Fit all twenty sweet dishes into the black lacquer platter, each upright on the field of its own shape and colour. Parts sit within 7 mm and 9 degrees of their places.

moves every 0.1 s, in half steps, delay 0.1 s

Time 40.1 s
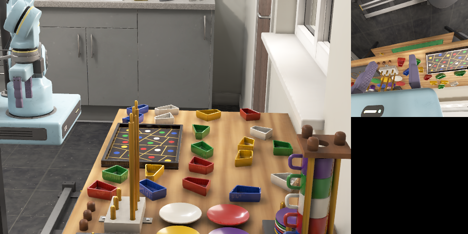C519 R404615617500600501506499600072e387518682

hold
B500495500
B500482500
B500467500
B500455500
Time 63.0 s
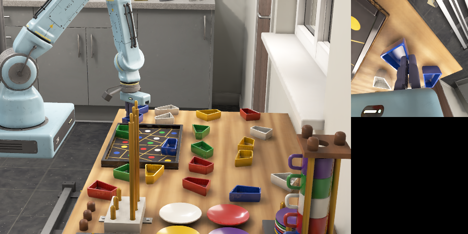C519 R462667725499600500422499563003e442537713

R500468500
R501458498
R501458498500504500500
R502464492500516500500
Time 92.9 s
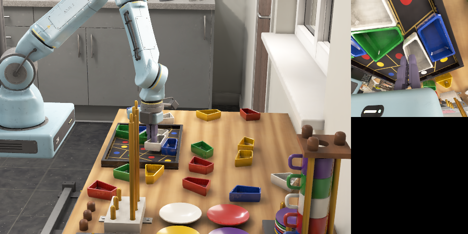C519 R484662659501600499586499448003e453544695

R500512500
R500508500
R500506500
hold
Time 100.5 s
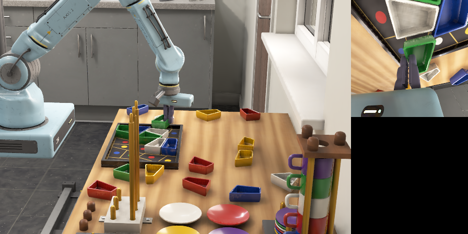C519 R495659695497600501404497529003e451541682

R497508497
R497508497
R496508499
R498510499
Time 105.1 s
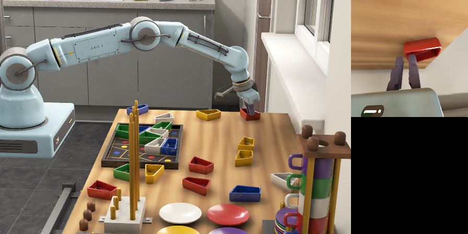C519 R567665733530595509472500596013e476590711

R501510496
R501504496
hold
R500500500
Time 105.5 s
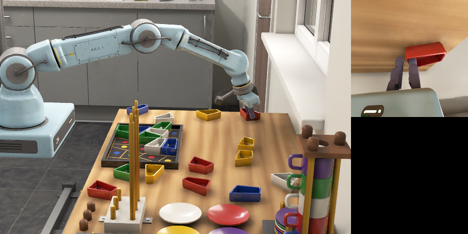C519 R567667732530595509472500596013e477592711

R500498500500500500487
hold
hold
hold
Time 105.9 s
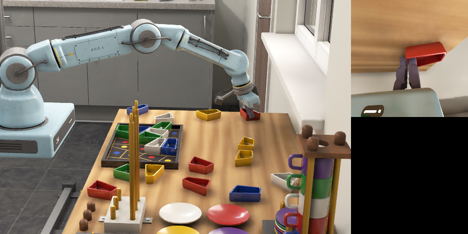C519 R567667732530595509472500596004e477592711

hold
hold
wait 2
R500484500
R500468500
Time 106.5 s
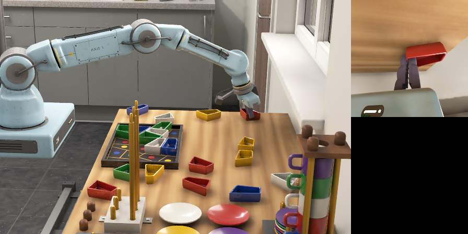C519 R567667732530595509472500596003e477592711

R498456499
R497456497
R486462484500496500500
R474470466500492500500
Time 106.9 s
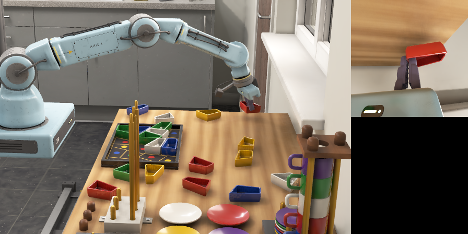C519 R567659732530595509472500596003e475587711

R457482446500488500500
R442492432502484501500
R429496418502480501500
R421498410500478500500
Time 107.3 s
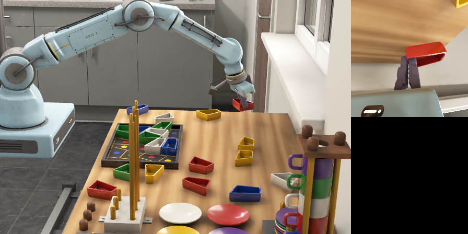C519 R558655721530595512463500593003e471571702

R418500407499478502500
R419500405501478502500
R419500405502478501500
R419500405502478501500
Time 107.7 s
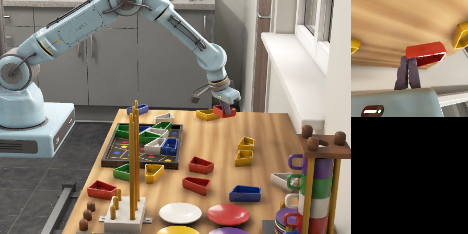C519 R541654701527595517448499586003e463556682

R419502405499478502500
R421502405499478502500
R420500407502478501500
R419500405502478501500
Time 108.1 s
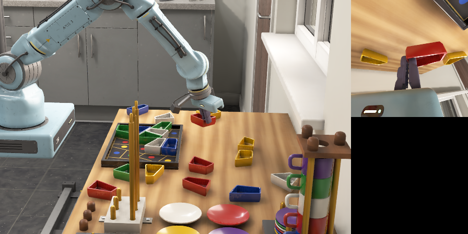C519 R523654681524595522435499576003e453549662

R419500403501478502500
R421502405501478502500
R420504407499478502500
R420504407500478500500
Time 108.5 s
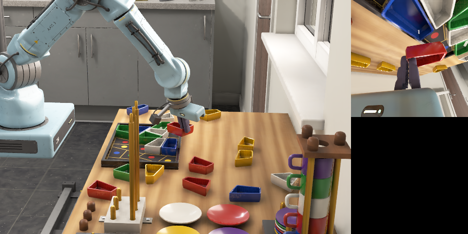C519 R506654660519595527423497564003e440547642

R429506418502482501500
R444508433501486502500
R464506459499490502500
R481504478500494500500
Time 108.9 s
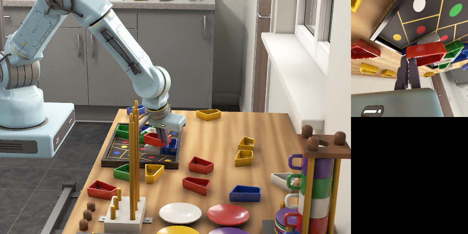C519 R491656642515594530415497552003e428547629

R492502492
hold
hold
hold
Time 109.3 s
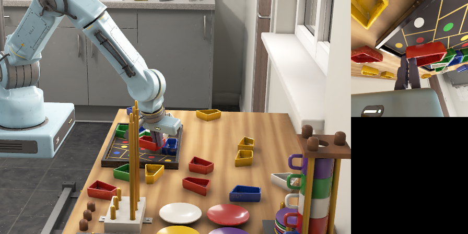C519 R488656639514594530413497550003e426548627

hold
R502504501
R501508502498498499500
R501510502
R501510502
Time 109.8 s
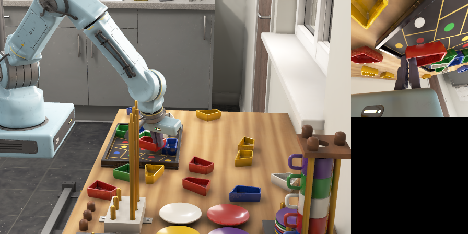C519 R488657640514595530413497550003e426548627

R502512501
R500510500
R499510502
R501510502
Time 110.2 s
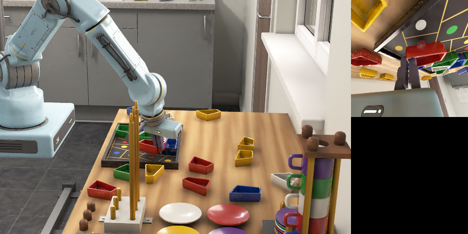C519 R489659640514595529413497549003e428549626

R501510502
R501510502
R501512502
R501512502
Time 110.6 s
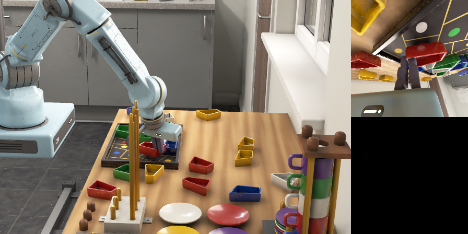C519 R489662640514595529413498549003e429551626

R500510500
R500510500
R500508500
R500504500
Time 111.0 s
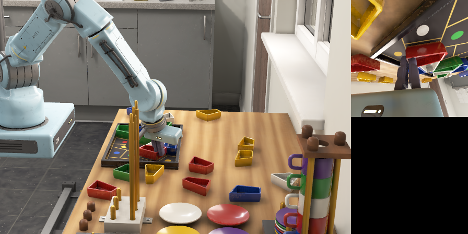C519 R489664641514595529413498549003e430552625

R498502499
R500502500500500500510
R500502500500500500507
hold
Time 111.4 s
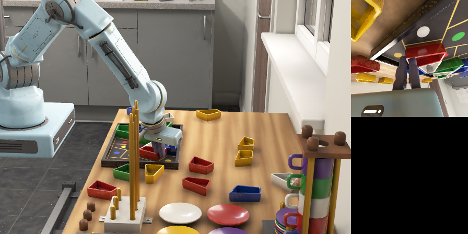C519 R489665641514595529413498549010e430553625

hold
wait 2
R498490501
R495480503
R496474501500502500500
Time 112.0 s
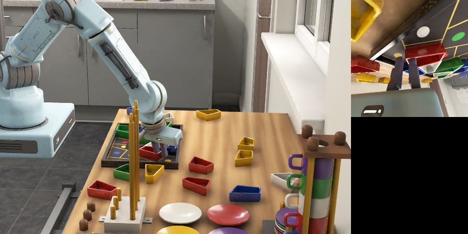C519 R489664641514595529413497549013e430552625

R502476499500504500500
R512480493498516501500
R522486487495532505500
R536494477490556507500
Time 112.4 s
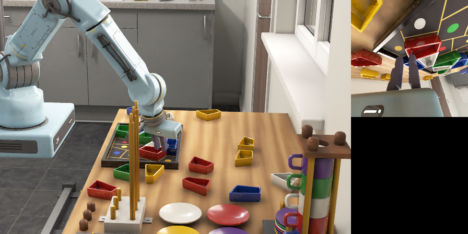C519 R490659640516595527418497557013e429548630

R551500466486576513500
R560500463487590517500
R563500459491596518500
R562504457492600521500
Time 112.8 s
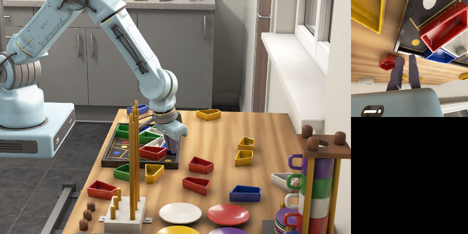C519 R499658634516598511455498589013e439546642

R561508459496596522500
R555508466499582518500
R543510473502566515500
R526508482501542511500
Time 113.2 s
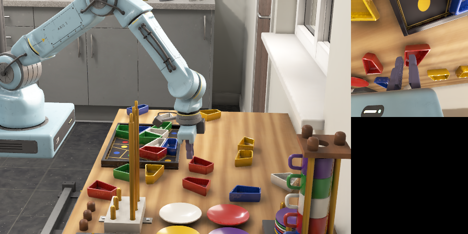C519 R512659625504600500523499597013e455555654

R513506491500522506500
hold
R501502498
hold
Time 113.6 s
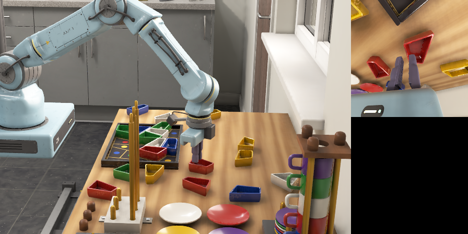C519 R516661623499600500543500590013e460561656

hold
R500510500
R500520500
R501528498
